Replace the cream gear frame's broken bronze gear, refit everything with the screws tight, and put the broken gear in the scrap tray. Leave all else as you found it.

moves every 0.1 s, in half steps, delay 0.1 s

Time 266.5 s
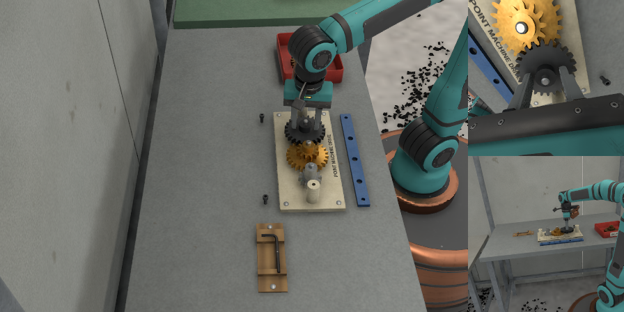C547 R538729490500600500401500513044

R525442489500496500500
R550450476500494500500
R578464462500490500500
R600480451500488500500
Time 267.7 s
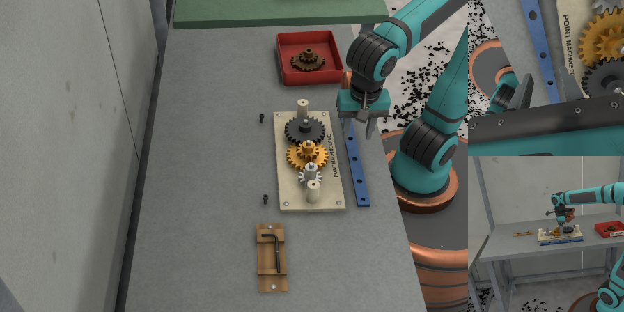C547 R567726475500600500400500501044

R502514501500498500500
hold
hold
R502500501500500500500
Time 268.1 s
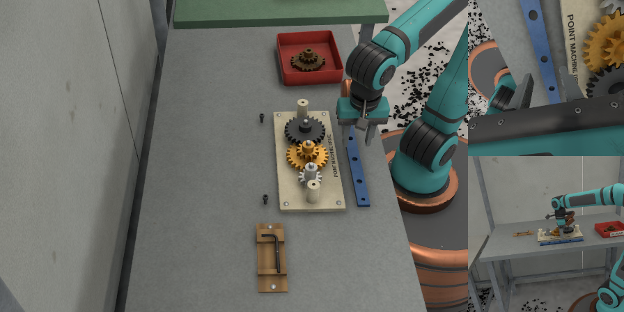C547 R567730475500600500400500500044

hold
hold
hold
R503498499
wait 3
R502504501
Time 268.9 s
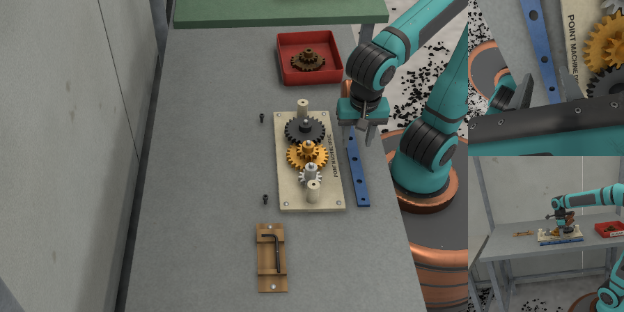C547 R567731474500600500400500500044

R502512501
R502524501
R500534500
R500542500
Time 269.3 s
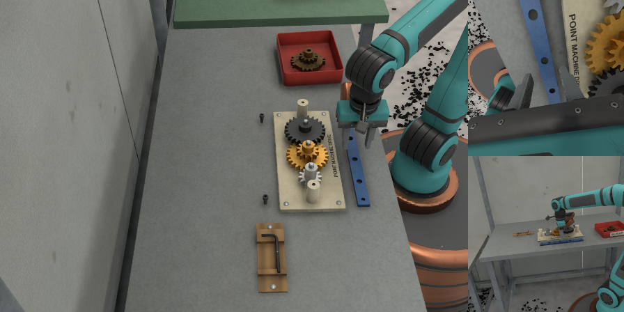C547 R567733474500600500400500500044

R502544501
R502540501
R503530499
R502520501
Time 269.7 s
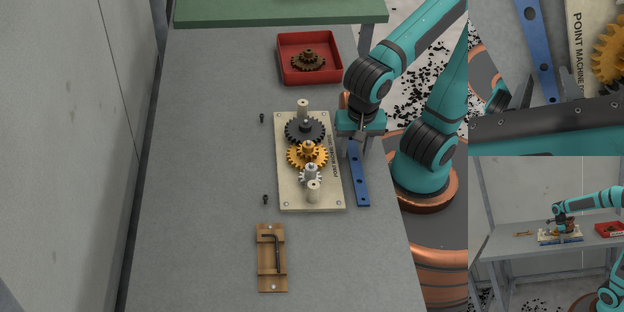C547 R567740474500600500400500500044

R502512501
R502506501
hold
hold
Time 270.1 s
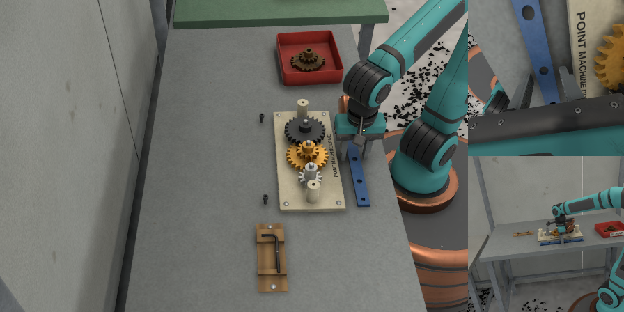C547 R567743474500600500400500500044

hold
R502498501500500500460
R502498501500500500460
R502498501500500500464
hold
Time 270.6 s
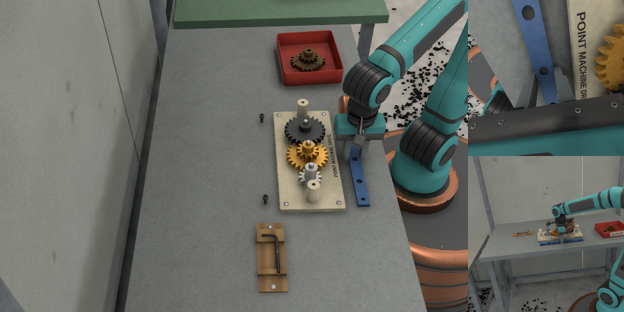C547 R567743474500600500400500500028

R502496501
R502490501
R502480501
R502458501
R502438501
R502422501
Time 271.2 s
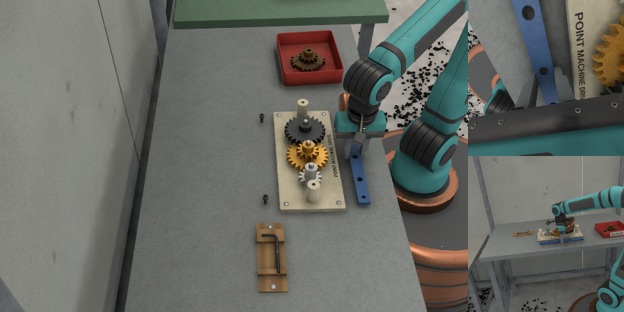C547 R567740474500600500400500500028

R500410500
R496408499
R487412500
R464428501
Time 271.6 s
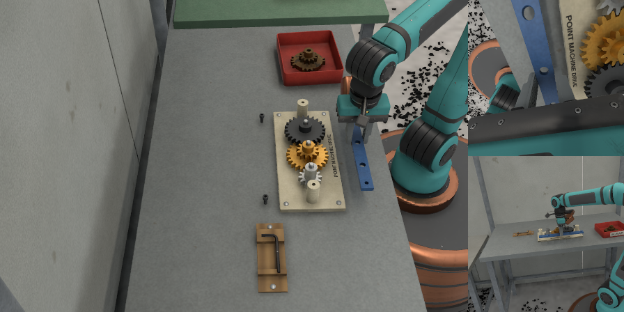C547 R567726474500600500400500500028

R435446500
R401468499
R379484498
R380498499
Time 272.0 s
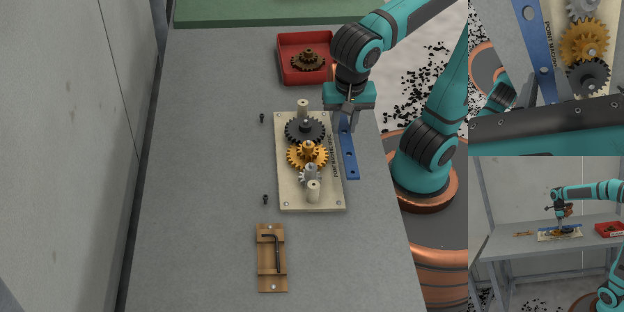C547 R553718474501600500400501500028

R397506500
R430510500
R460510502
R483506501
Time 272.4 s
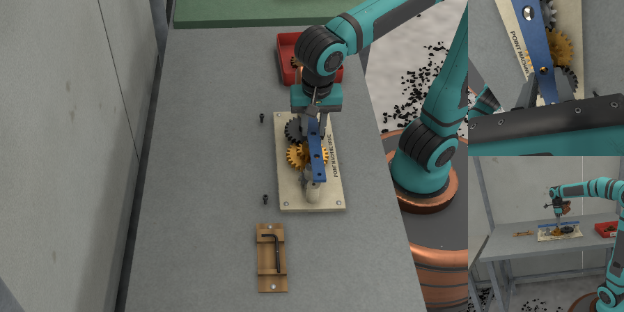C547 R539720474501600500400501500028

hold
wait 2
R501496503
R501498503
R501502503
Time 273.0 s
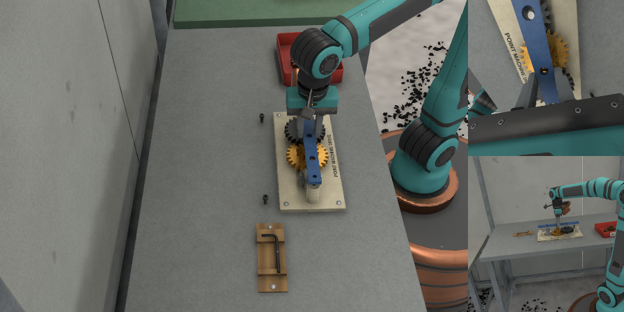C547 R538721474500600500400500500028

R503506503
R504508501
R504508501
R502506501
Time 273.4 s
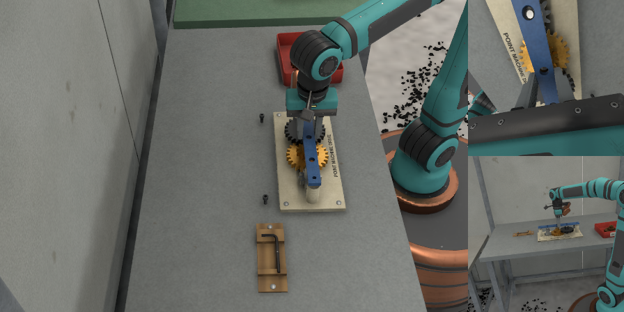C547 R538723474500600500400500500028

R501506503
R501504503
R502504501
R502502501
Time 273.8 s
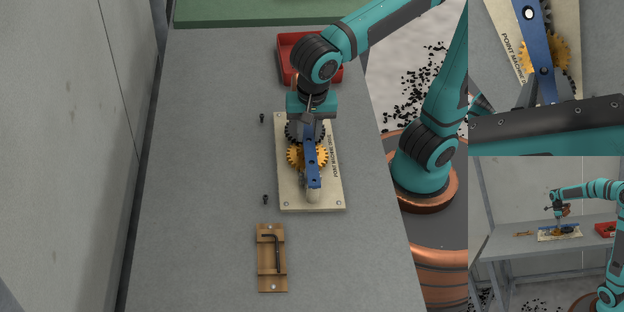C547 R538725474500600500400500500028

R502500501
hold
hold
R503500503500500500516
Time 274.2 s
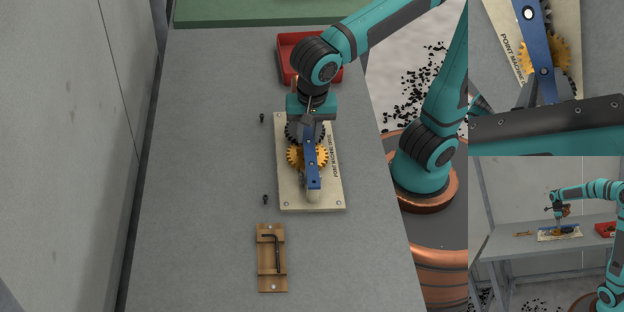C547 R538726474500600500400500500028

hold
hold
R502500501
R502496501
R502488501
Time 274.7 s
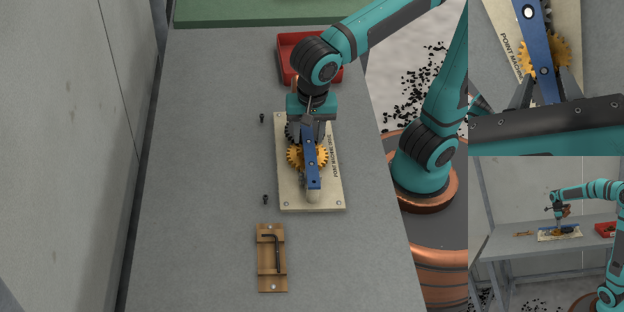C547 R538726474500600500400500500044

R499476504
R495460509
R481454525
R465456550
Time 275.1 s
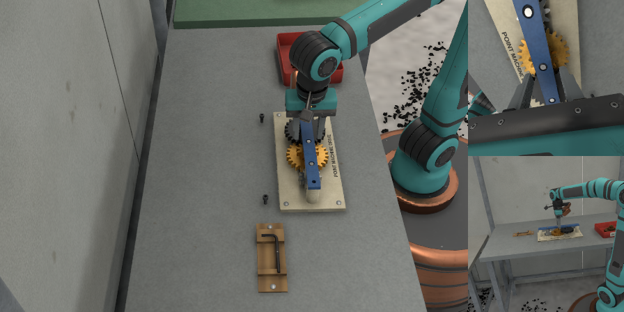C547 R537722475500600500400500500044

R443468578
R425482602
R413492617
R407498623
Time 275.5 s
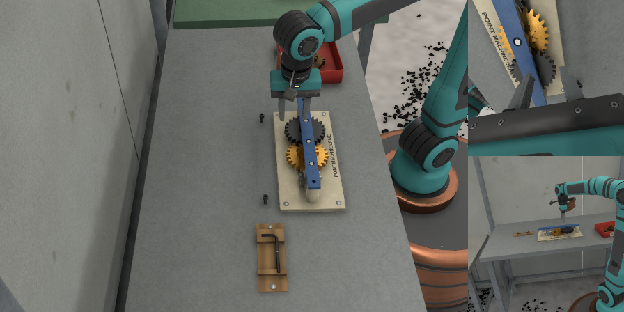C547 R528717487500600500400500500044

R414508615
R429526597
R450546570
R472564541501500503500
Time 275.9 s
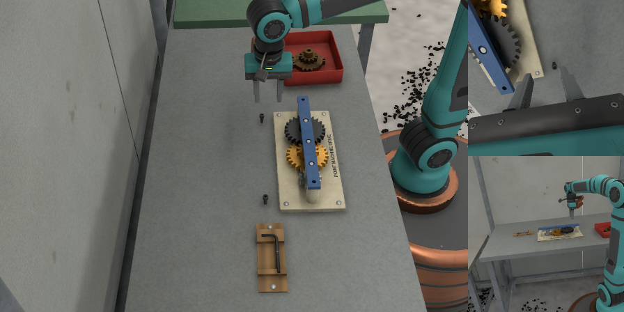C547 R514720505501600500400501500044

R487566519
R498554508
R501534503
hold
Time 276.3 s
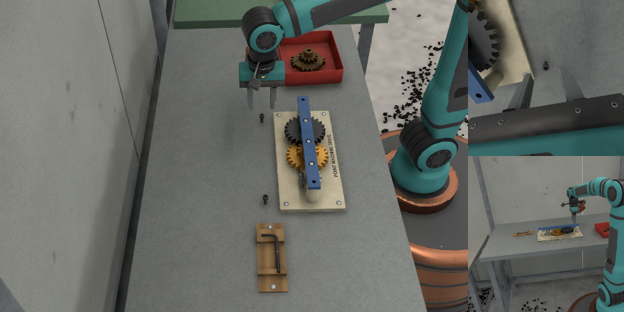C547 R511730509500600500400500500044

R502506501
hold
hold
hold
R502500501500500500480
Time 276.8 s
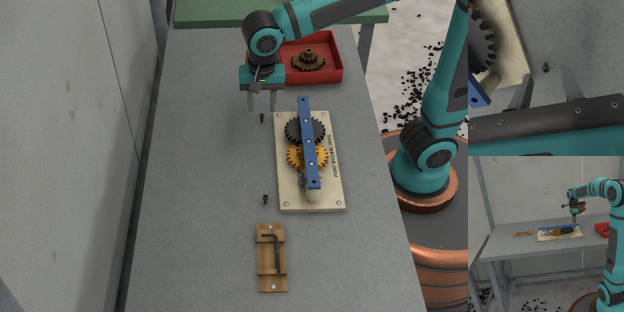C547 R511731509500600500400500500044

R502506501
R502514501
R502520501
R502522501
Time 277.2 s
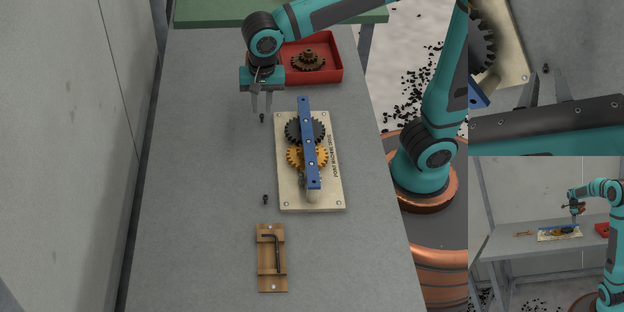C547 R511733509500600500400500500024

R502522501
R502518501
R502512501
hold
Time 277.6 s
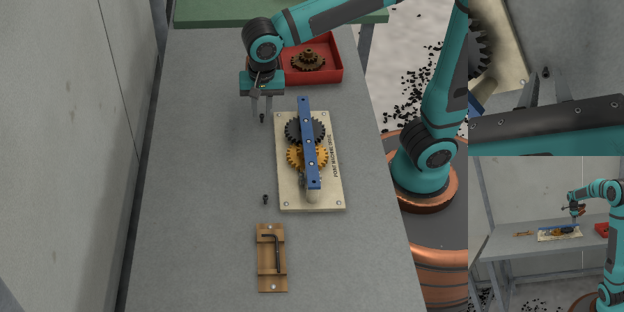C547 R511736509500600500400500500024

hold
hold
R502498501500500500476
hold
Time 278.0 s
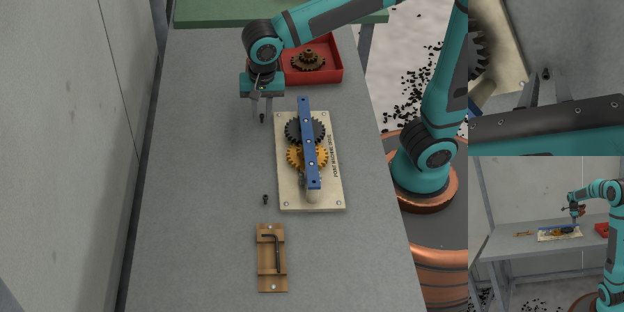C547 R511737509500600500400500500024

hold
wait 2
R502488501
R502476501
R502452501
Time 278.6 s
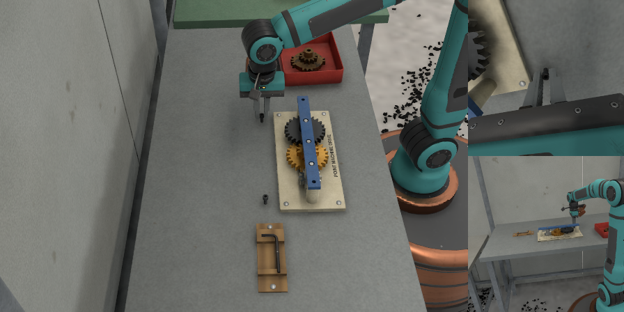C547 R511737509500600500400500500012

R502430501
R504410501
R508400501
R525408500
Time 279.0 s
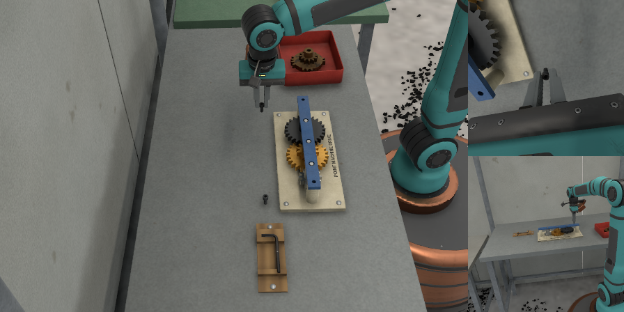C547 R511726509500600500400500500012

R546424500
R580450501
R607470501
R617488502
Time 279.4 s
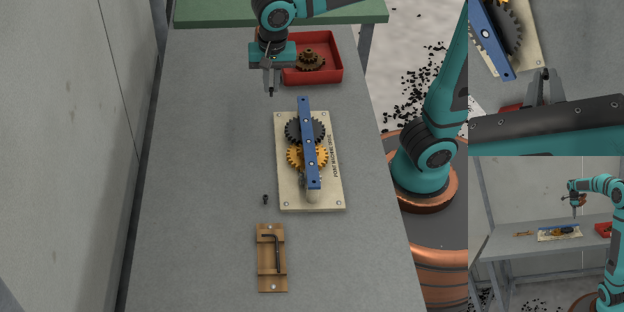C547 R522714509500600500400500500012

R611498502
R582504501
R552504500
R527502500
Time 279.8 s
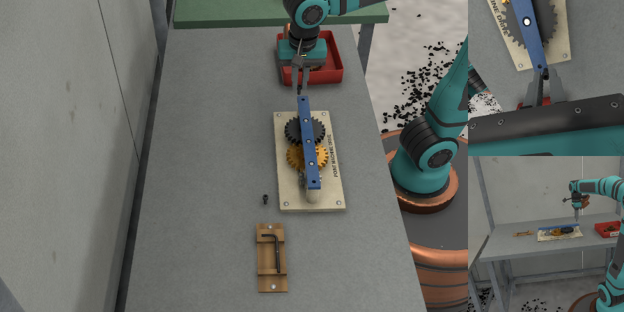C547 R537714509500600500400500500012

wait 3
R502498501
hold
R502500501
R502502501
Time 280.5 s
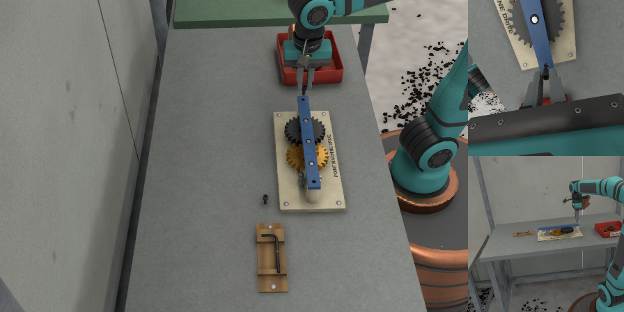C547 R538714509500600500400500500012

R502506501
R503510499
R501514498
R501514498
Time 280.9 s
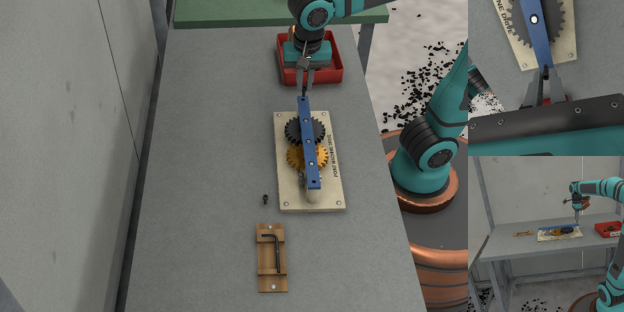C547 R538716509500600500400500500012

R501514498
R502512501
R502512501
R502512501
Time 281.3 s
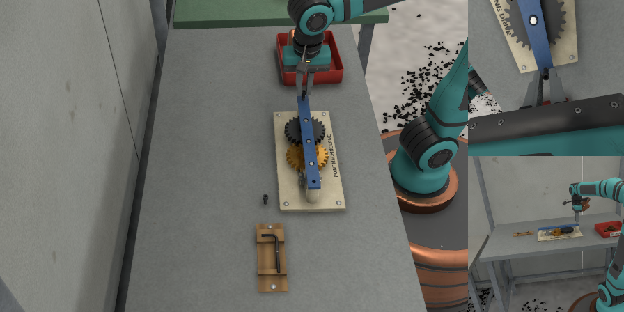C547 R538718509500600500400500500012

R502512501
R502512501
R502508501
R502506501
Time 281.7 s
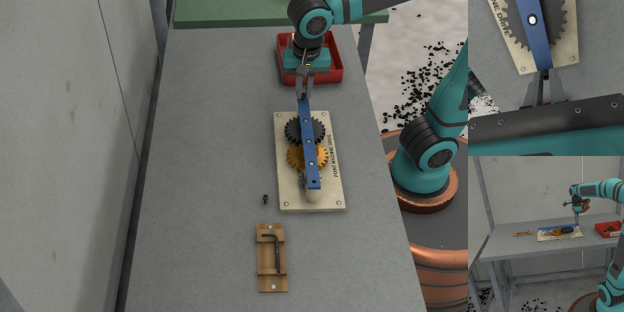C547 R538721509500600500400500500012

hold
hold
hold
R503498499500500500510
hold
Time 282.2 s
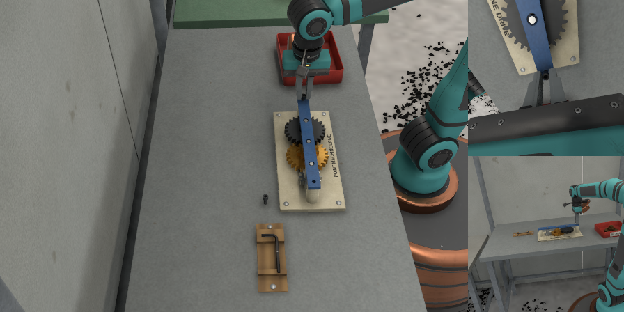C547 R538721509500600500400500500012

hold
R502498501
R502496501
R502490501
R497484491
